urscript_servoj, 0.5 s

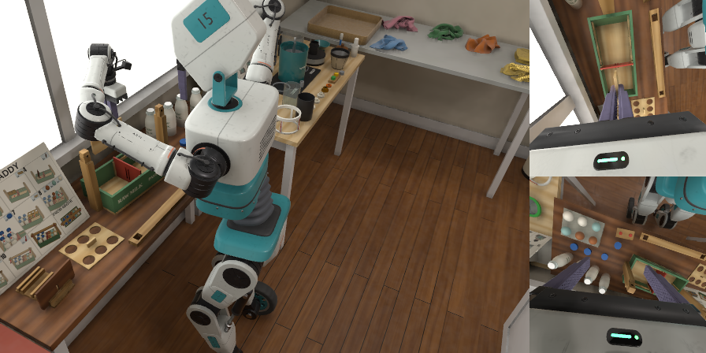R joints -3 127 29 123 -47 88 -137, 310 -291 322, 0 0 -100, 0 100 0, 128. L joints 110 5 -91 71 -71 98 -39, 475 -15 281, 0 0 -100, -96 26 0, 5. Torso joints 363. Base. Camera -339 1110 1184, 18 -75 -64, -96 -29 6
servoj([-0.0587, 2.2106, 0.5095, 2.1437, -0.8198, 1.5314, -2.3939]) # right
rq_move(0) # right
servoj([1.9265, 0.0919, -1.5865, 1.2400, -1.2409, 1.7043, -0.6722]) # left
rq_move(245) # left
set_torso([0.363])
set_base([0.000, 0.000, 0.0000])

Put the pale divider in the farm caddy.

servoj([-0.0591, 2.2090, 0.5082, 2.1459, -0.8215, 1.5296, -2.3929]) # right
servoj([1.7781, 0.1271, -1.6948, 1.3670, -1.3496, 1.5188, -0.6176]) # left
rq_move(255) # left
set_base([0.000, 0.000, -0.0003])
